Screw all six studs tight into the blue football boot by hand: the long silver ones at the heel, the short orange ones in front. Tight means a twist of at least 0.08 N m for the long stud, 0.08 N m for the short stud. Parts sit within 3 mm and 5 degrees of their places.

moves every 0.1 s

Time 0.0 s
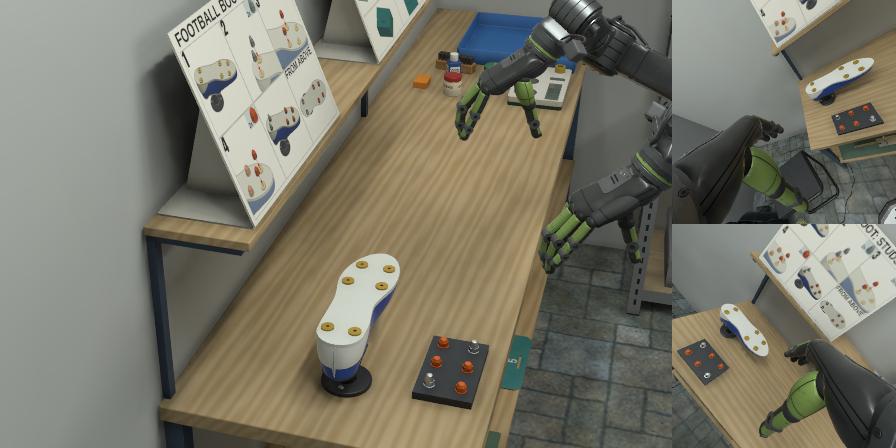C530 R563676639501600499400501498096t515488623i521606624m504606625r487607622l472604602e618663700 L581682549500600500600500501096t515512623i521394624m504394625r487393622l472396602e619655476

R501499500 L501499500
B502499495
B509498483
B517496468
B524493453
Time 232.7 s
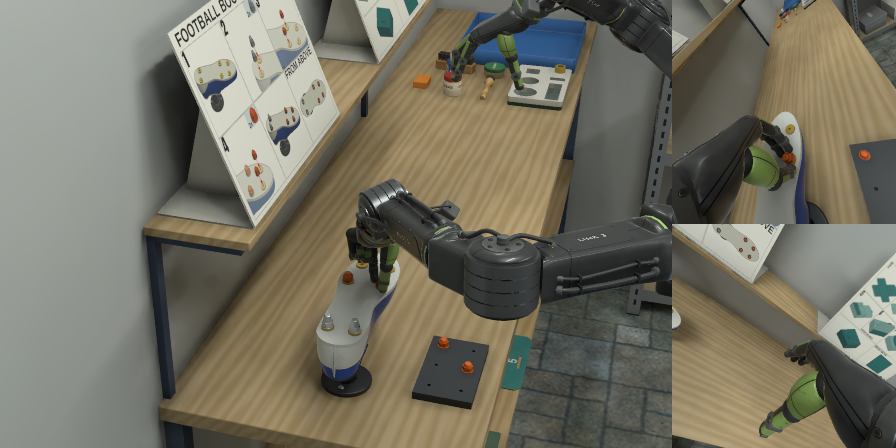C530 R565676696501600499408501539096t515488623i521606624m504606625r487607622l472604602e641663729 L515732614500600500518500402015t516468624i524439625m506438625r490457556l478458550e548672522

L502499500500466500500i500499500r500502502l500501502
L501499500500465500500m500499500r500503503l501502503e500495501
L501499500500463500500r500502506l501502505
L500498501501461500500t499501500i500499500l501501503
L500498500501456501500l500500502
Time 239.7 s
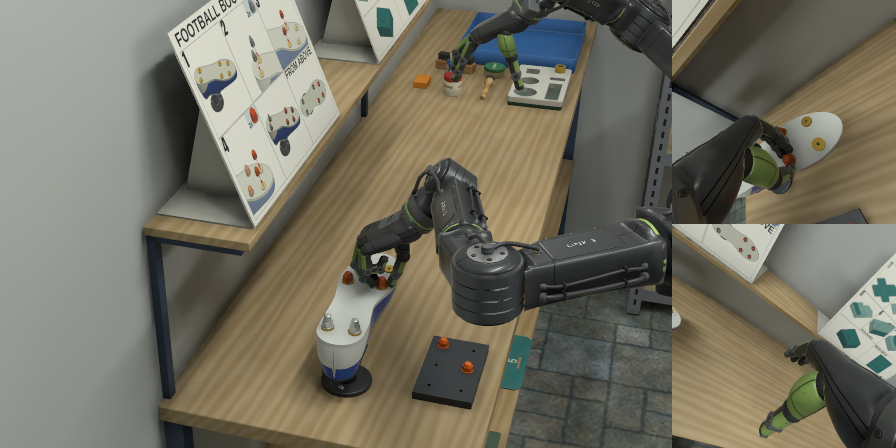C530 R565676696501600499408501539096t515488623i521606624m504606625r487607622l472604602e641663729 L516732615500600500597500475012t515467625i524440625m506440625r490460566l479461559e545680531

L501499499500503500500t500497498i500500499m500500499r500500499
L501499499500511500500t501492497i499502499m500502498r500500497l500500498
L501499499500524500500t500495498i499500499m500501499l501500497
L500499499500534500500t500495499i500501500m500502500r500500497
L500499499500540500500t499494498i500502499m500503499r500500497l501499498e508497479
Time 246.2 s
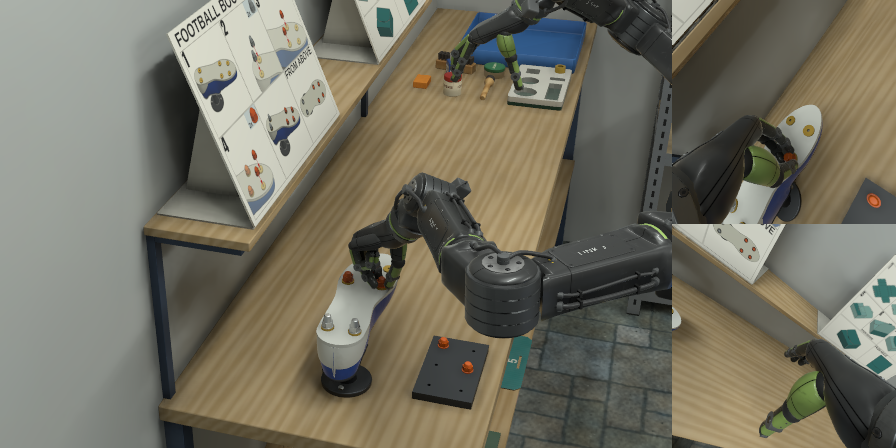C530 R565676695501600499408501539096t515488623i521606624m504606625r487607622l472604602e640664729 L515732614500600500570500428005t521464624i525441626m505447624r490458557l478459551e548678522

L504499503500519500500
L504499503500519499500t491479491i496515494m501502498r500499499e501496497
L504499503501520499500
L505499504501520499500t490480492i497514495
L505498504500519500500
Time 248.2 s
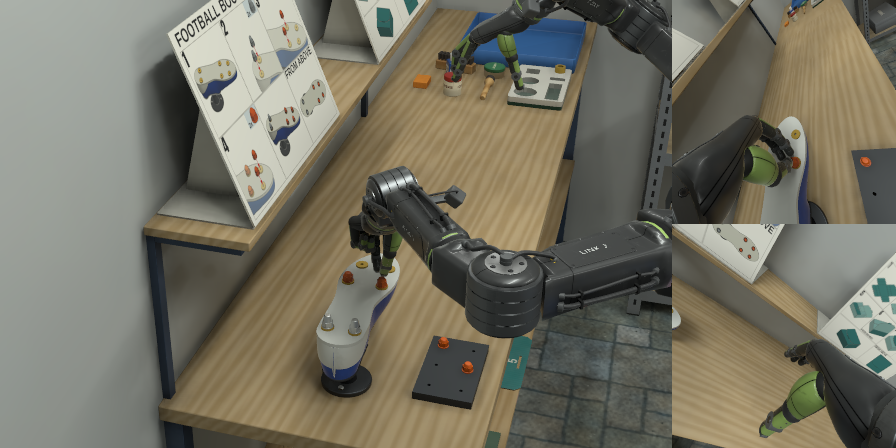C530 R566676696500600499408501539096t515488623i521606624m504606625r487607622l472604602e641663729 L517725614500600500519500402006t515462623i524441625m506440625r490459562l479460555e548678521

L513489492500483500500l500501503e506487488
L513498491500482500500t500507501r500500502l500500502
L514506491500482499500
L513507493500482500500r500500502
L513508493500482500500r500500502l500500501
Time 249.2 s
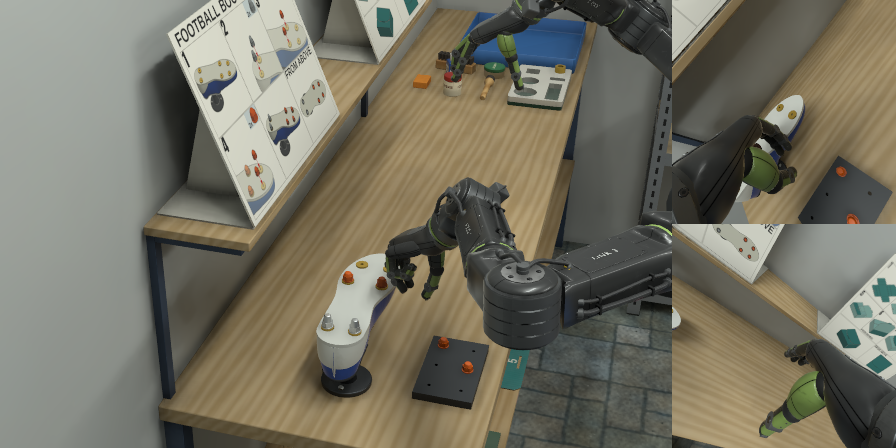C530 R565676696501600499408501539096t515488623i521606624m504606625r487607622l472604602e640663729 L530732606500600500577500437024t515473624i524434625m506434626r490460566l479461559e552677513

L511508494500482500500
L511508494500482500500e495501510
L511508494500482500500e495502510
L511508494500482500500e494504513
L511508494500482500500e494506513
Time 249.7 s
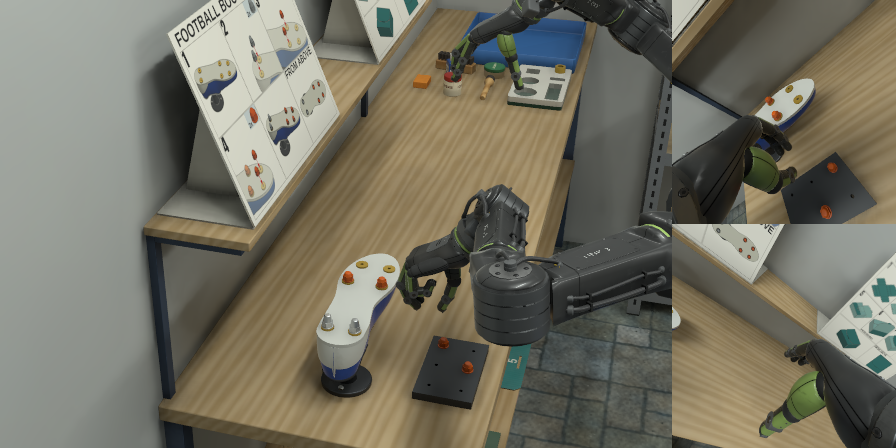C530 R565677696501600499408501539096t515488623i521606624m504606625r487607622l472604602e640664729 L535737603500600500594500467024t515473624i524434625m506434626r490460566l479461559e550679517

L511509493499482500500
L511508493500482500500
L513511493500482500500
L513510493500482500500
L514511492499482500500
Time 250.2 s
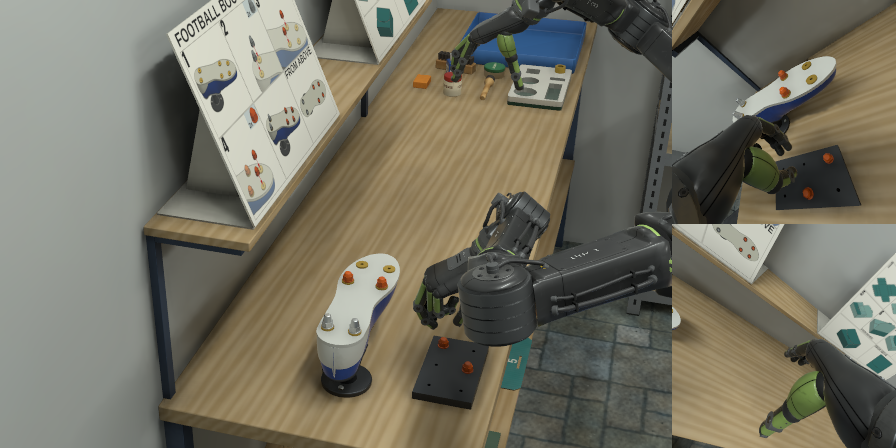C530 R565676696501600499408501539096t515488623i521606624m504606625r487607622l472604602e640663729 L542742599500600501600500501024t515473624i524434625m506434626r490460566l479461559e547684525

L516513491499483500500
L518517490500485500500
L518519489500488500500e500515508
L514517491e501510504
L509513494
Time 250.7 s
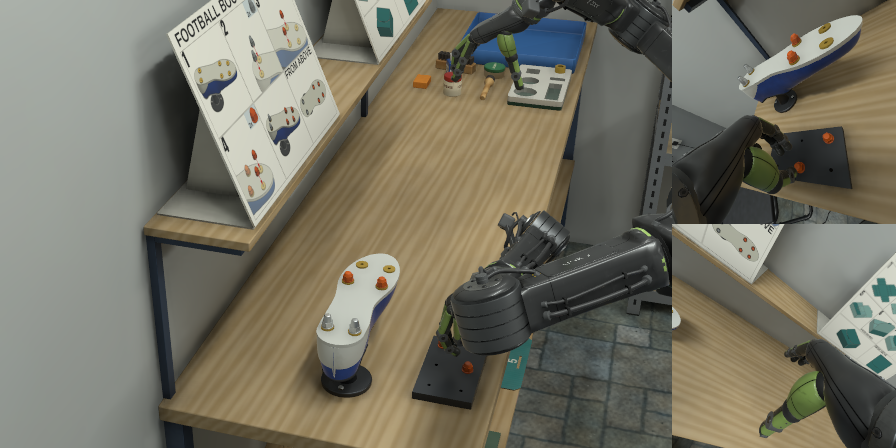C530 R565676696501600499408501539096t515488623i521606624m504606625r487607622l472604602e640663729 L550752595500600500598500521024t515473624i524434625m506434626r490460566l479461559e547692530

L505509497
L503504499
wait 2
L500499499
hold
L500499499500499500500
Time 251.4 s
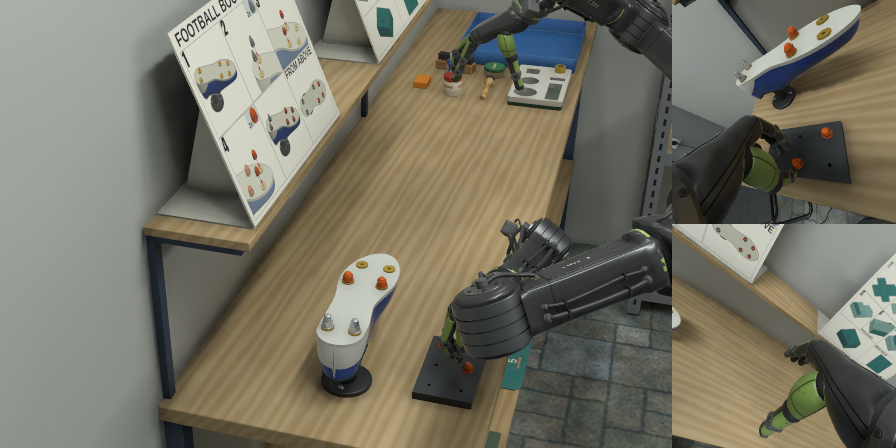C530 R565676696501600499408501539096t515488623i521606624m504606625r487607622l472604602e640663729 L550753594500600500598500521024t515473624i524434625m506434626r490460566l479461559e547693530

hold
hold
L501505500
L501510500500499500500
L501513500
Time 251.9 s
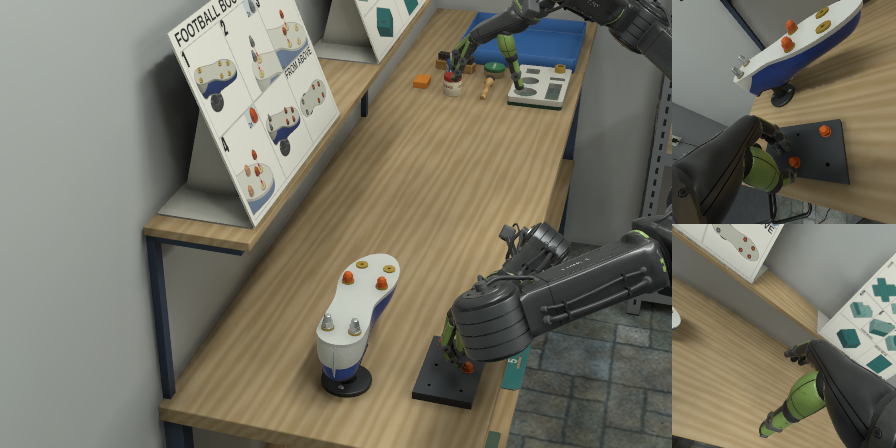C530 R565676696501600499408501539096t515488623i521606624m504606625r487607622l472604602e640663729 L550757594500600500597500523024t515473624i524434625m506434626r490460566l479461559e547695530

L501513500
L501510499
L500504499
L500501499
hold
hold
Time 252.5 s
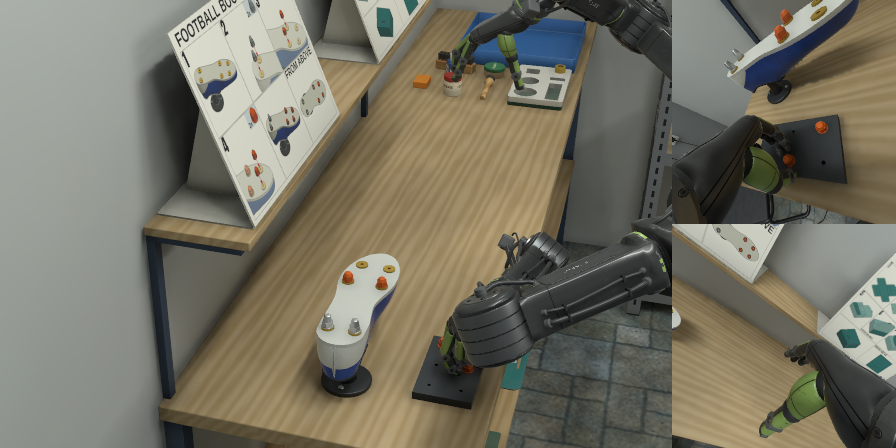C530 R565676696501600499408501539096t515488623i521606624m504606625r487607622l472604602e640663729 L550760594500600500597500523024t515473624i524434625m506434626r490460566l479461559e548697530

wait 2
Lt500495500i500505500m500506500
hold
Li500505500
Lt500495500i500505500m500506500
Lt500495500i500505500m500506500
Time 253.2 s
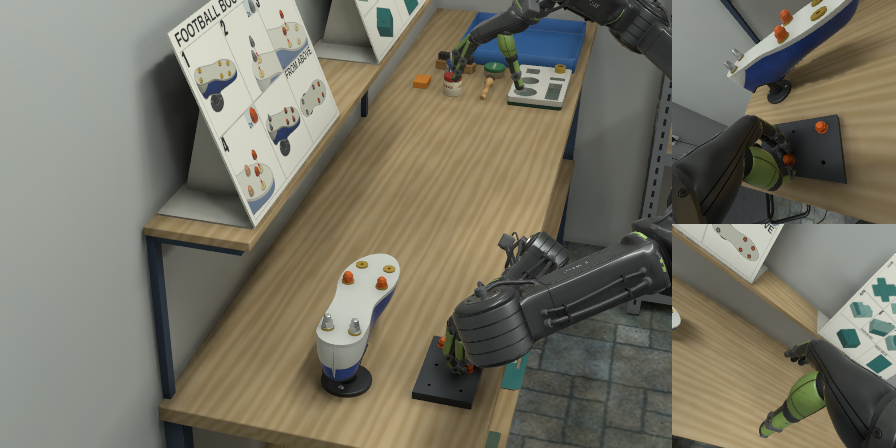C530 R565676696501600499408501539096t515488623i521606624m504606625r487607622l472604602e640663729 L551760595500600500597500523013t515469625i524440625m506441626r490460566l479461559e548697530

Li500505500m500506500
Lt500499500i500505500m500501500
Lt501496499i500501500m500503499
Lt501491498i499502499m500504498r500500498l500500499
Lt501489497i499502498m500505497r500500497l500500497
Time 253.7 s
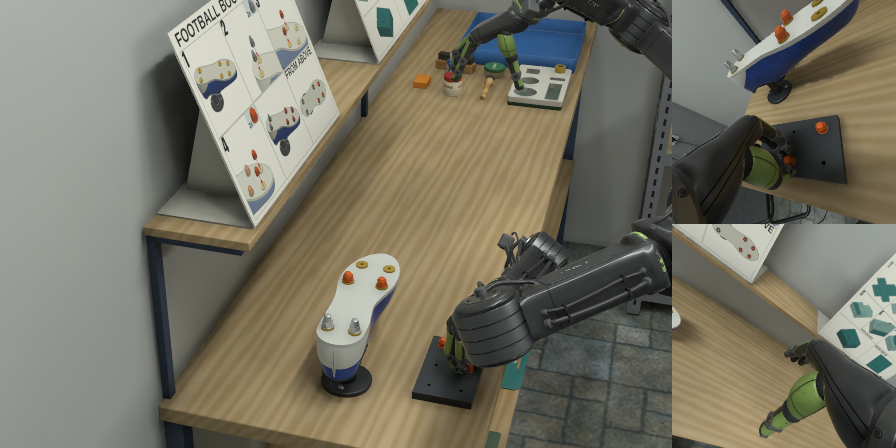C530 R565676696501600499408501539096t515488623i521606624m504606625r487607622l472604602e640663729 L550760594500600500597500523010t515469625i524443626m506443626r490460565l479461559e548697530

L501499499t501489497i499504498
L501496499m500506497r500500497
L500490500r500500497l501500498
L499484501500499500500l501499498
L495477505500497500500r500500497l500499498e495487506
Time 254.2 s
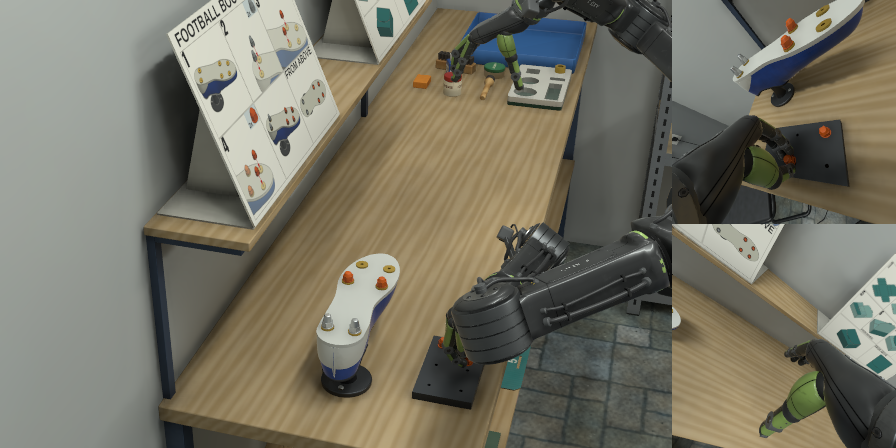C530 R565676696501600499408501539096t515488623i521606624m504606625r487607622l472604602e640663729 L550755595500600500597500524009t515467625i524443625m507443626r490460561l479460555e547696530

L488470511501495500500l500500498e492476515
L481465517500492500500e488464521
L476463522500489500500r500499498l500499498e489458528
Re500499500 L473462525500487500500e492453531
L472463525500486500500e496452531
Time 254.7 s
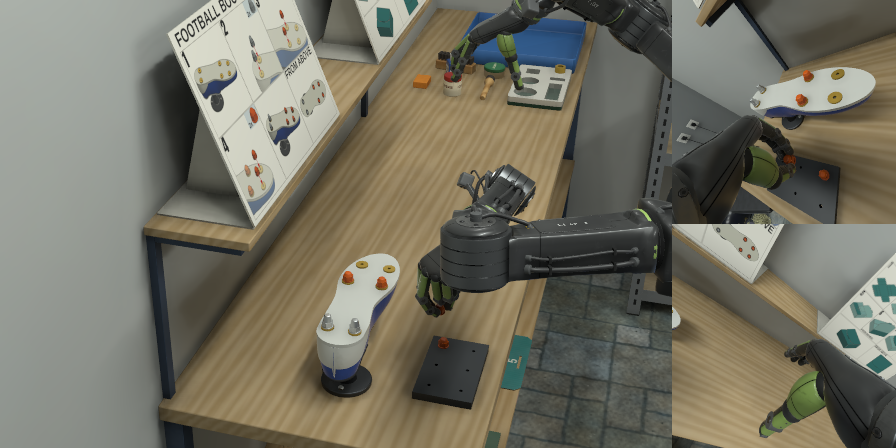C530 R565676696501600499408501539096t515488623i521606624m504606625r487607622l472604602e640663729 L537736606500600500591500542009t515467625i524443625m507443626r490459558l478459552e542676542

L471465526500485500500r500499499e501452534
L469468527500485500500e505456536
L466475529500486500500e506470537
L463483532501488501500e505488538
L463494531500490501500e504504538
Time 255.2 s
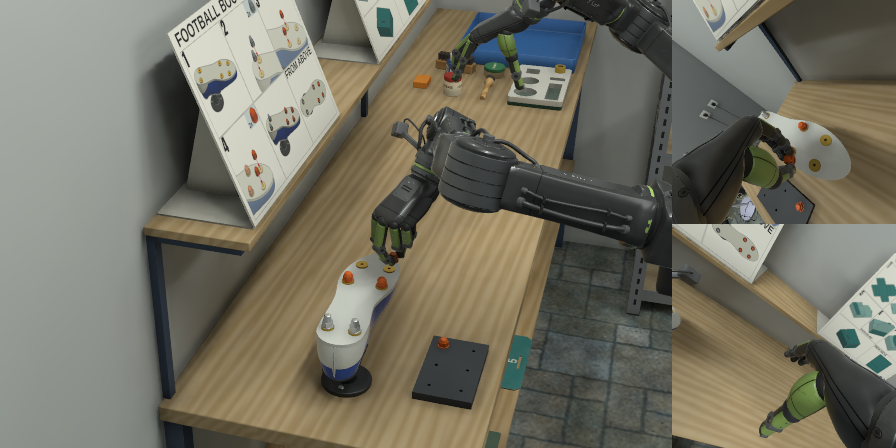C530 R565676696500600499408501539096t515488623i521606624m504606625r487607622l472604602e640663729 L518724622500600500577500564009t515467625i524443625m507443626r490459558l478459552e544658562

L466501528500493500500e504512536
L474507521e504511529
L484511513501499501500e503510519
L492510505e501510510
L497506500
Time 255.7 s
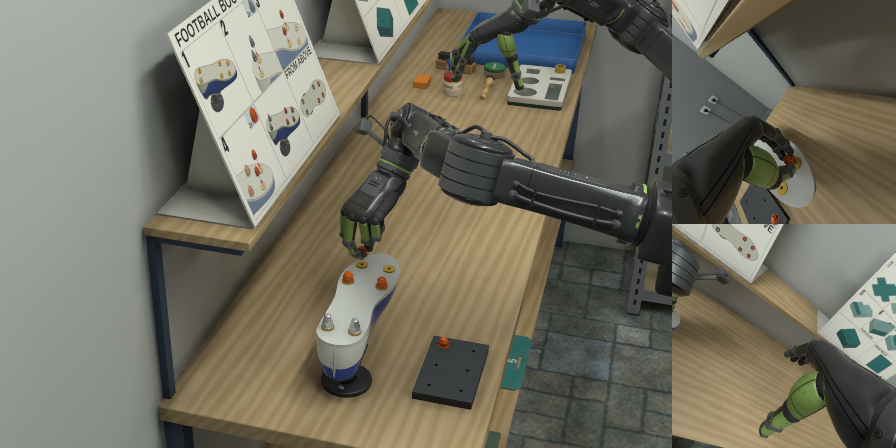C530 R565676696501600499408501539096t515488623i521606624m504606625r487607622l472604602e640663729 L508728631501600500573499568009t515467625i524443625m507443626r490459558l478459552e545663575

L500503499
hold
hold
hold
hold
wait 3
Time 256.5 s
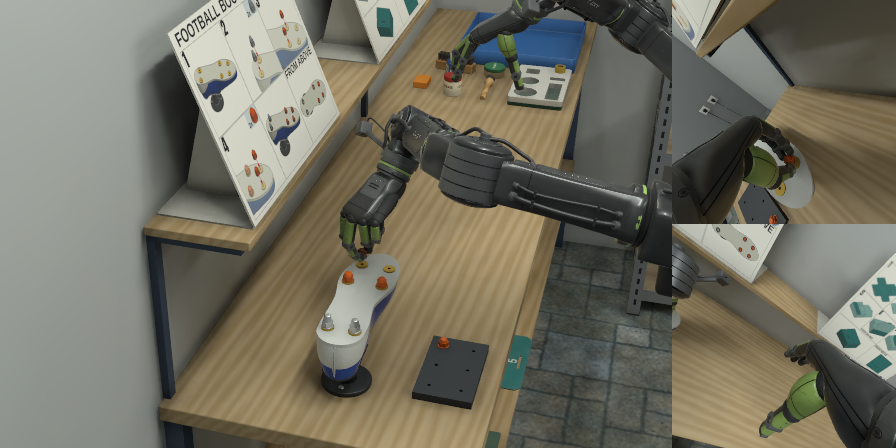C530 R565676696501600499408501539096t515488623i521606624m504606625r487607622l472604602e640663729 L508728632500600500573500568009t515467625i524443625m507443626r490459558l478459552e545663576

L501500497
L502501497
L502502498
L501503498
hold
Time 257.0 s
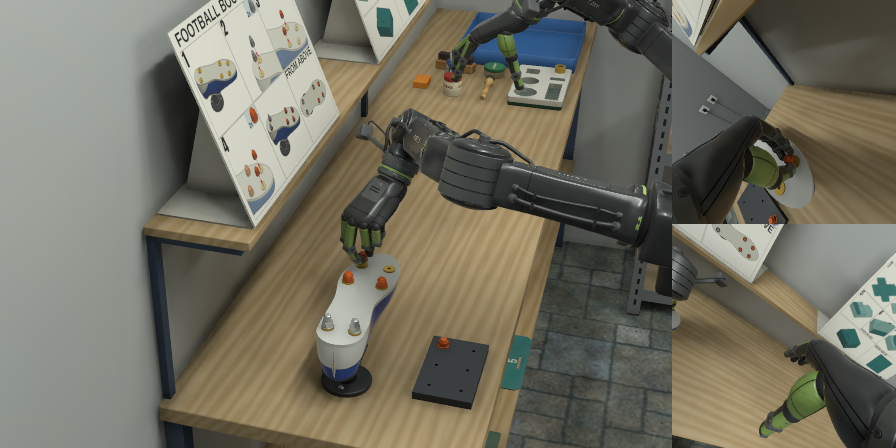C530 R565676696501600499408501539096t515488623i521606624m504606625r487607622l472604602e640663729 L508730631500600500573500568009t515467625i524443625m507443626r490459558l478459552e545664575

L500501498
L501501498
L501502498
L501502498
L500502498
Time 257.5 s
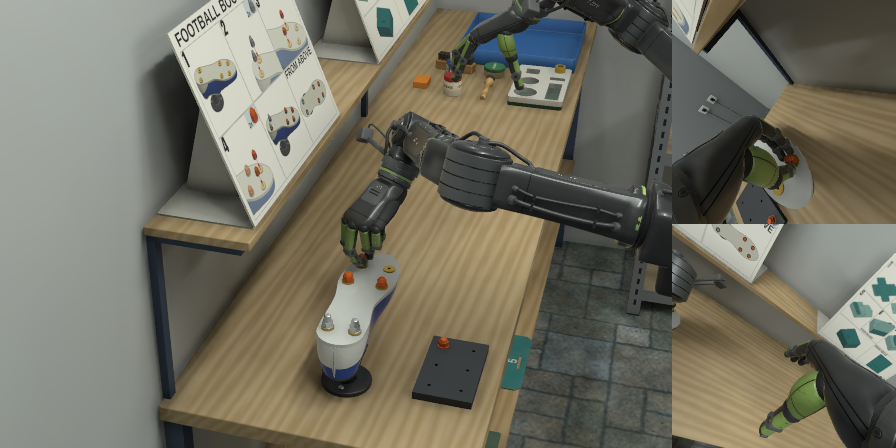C530 R565676696501600499408501539096t515488623i521606624m504606625r487607622l472604602e640663729 L508731631500600500573500568009t515467625i524443625m507445625r490459558l478459552e545665575

hold
Lt500491498m499504499r499499500
Lt500492498i500503499m499503499l500500501
L501500499r500500501
Lt500491498r500500501
Lt500490497
L500500499500501500500t501488497i499505499m500504499r500499500
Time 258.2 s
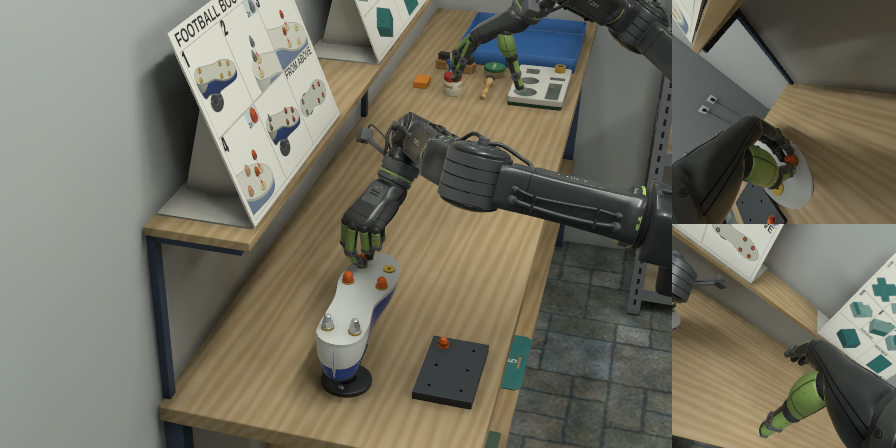C530 R565676696501600499408501539096t515488623i521606624m504606625r487607622l472604602e640663729 L508731631500600500573500568008t515467625i524443625m506445625r490458559l478459553e545665575

L500500500500507500500t501484495i498507498m500506498r500499499l500500499
L500500500500515500500t501484495i498508498m500506497r500499498
L500500500500529500500t501484495i498509497m500507497l500500498
L499499500500541500500e495490466
L500499500501547500500
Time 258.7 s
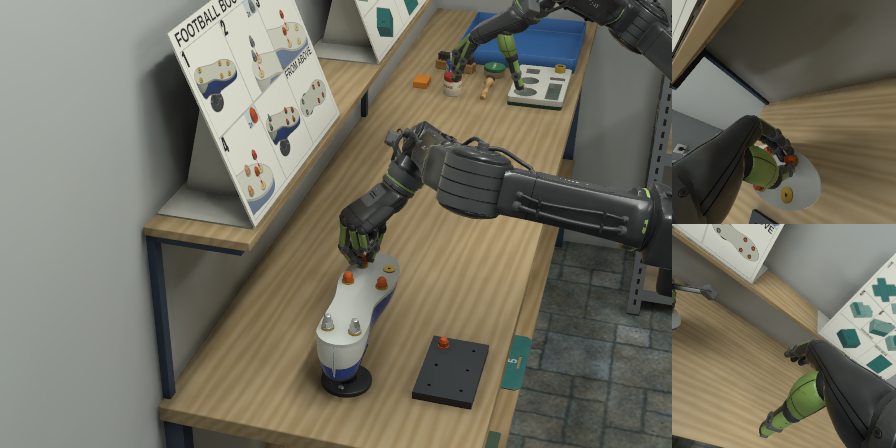C530 R565676696500600499408501539096t515488623i521606624m504606625r487607622l472604602e640663729 L508731631500600499597500524007t514466625i524443626m507445626r490457557l478459551e543662566

L500499500501548500500
L501499500500548500500t502485496i498507498m499506497r500500499e498501460
L501499500500547500500t502484495i498508497m499507496
L501500500501545500500e501504470
L502500500501543500500e502501478
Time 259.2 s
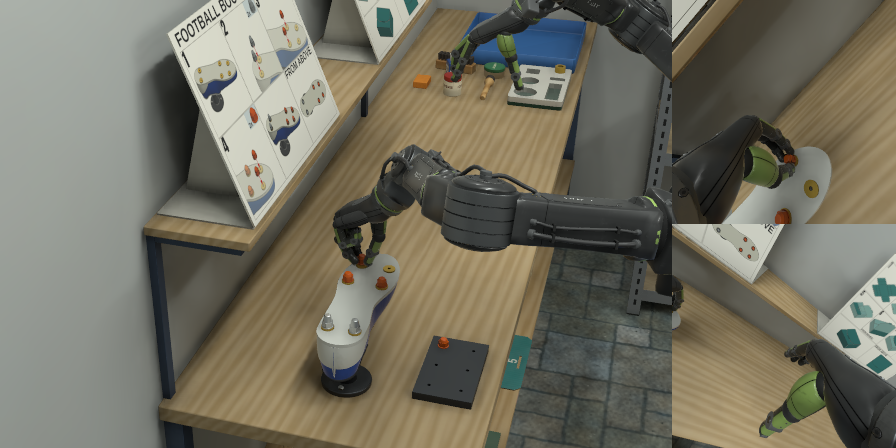C530 R565676696501600499408501539096t515488623i521606624m504606625r487607622l472604602e641663729 L508731631500600500580500440007t514466625i524443626m506445626r490457556l478459551e543662545

L502499500500539500500
L502499500500535500500
L502499500500534500500
L502499500500534500500e497529498
L502499499500535500500e496540503
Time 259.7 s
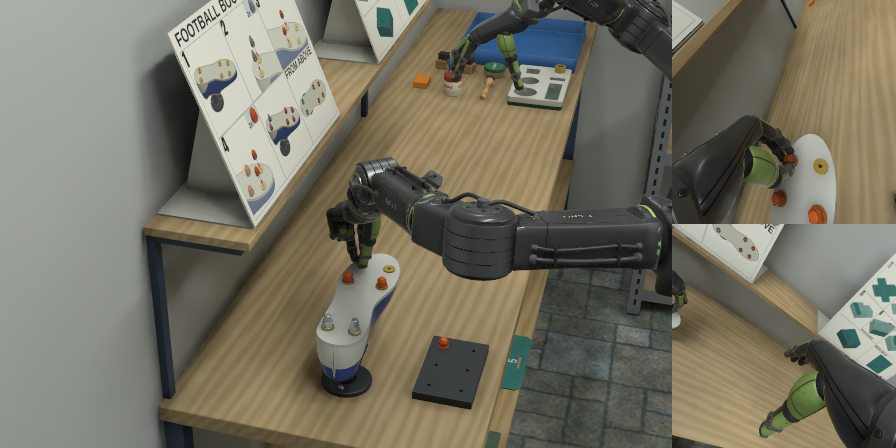C530 R565676696501600499408501539096t515488623i521606624m504606625r487607622l472604602e641663729 L507731631500600500527500404007t514466625i524443626m506445626r490457556l478459551e543669539

L502499499500537500500e497541512
L502500499500542500500
L502500499500542500500
L502500499500526500500
hold
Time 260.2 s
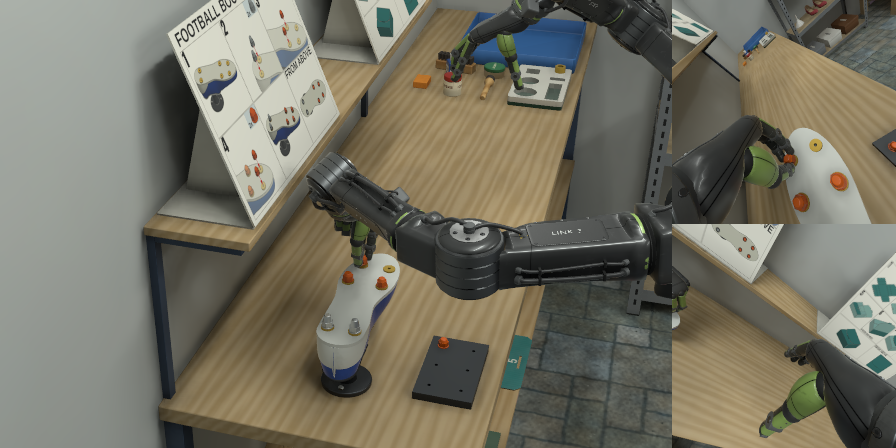C530 R565676696501600499408501539096t515488623i521606624m504606625r487607622l472604602e640664729 L507731632500600501467501405007t514466625i524443626m506445626r490457556l478459551e541683549

hold
Lt503485495i498509497m500506497
L502500498499498500500t502493498i499504499m500503499
L502500498499493500500t500501500i500499500m500499500
L502500498499479501500t500502500i500497500m500498500
